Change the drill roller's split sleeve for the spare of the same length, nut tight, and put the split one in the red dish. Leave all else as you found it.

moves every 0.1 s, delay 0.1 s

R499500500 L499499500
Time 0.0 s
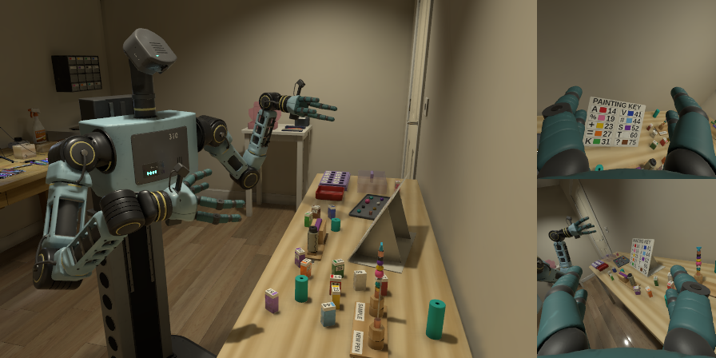C517 R476573458575507566561533428112t519434631i519566631m481566631r481434631e383616453 L549542585579507439443470423112t519566631i519434631m481434631r481566631e479609625

B505503505
B516509518
B528517534
B537523544
R506501501 B540524546
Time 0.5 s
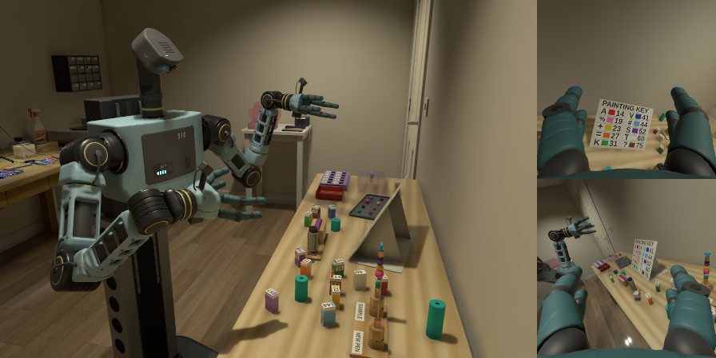C517 R496573464568507573567533434112t519434631i519566631m481566631r481434631e404616450 L557542596584507446451470418112t519566631i519434631m481434631r481566631e484609630

B535521540
B523514528
B509506511
hold
hold
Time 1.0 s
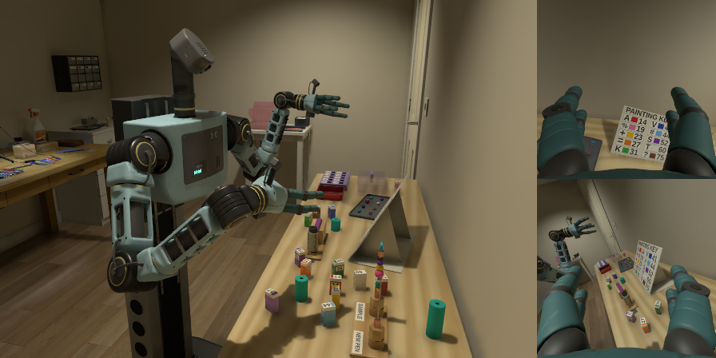C517 R516573471562507578573533440112t519434631i519566631m481566631r481434631e424616450 L565542609588507454458470415112t519566631i519434631m481434631r481566631e490609636

hold
hold
hold
hold
hold
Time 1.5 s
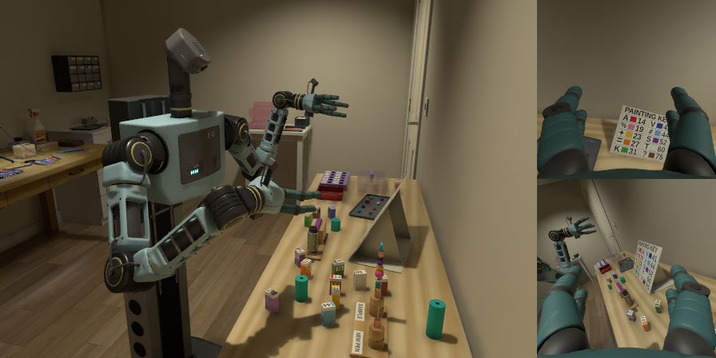C517 R516573471562507578573533439112t519434631i519566631m481566631r481434631e425616450 L566542608588507454458470415112t519566631i519434631m481434631r481566631e490609636

L497499500
hold
hold
hold
R499500501500500501500t500501500i500499500m500499500r500501500 L499500500t500499500i500501500m500501500r500499500
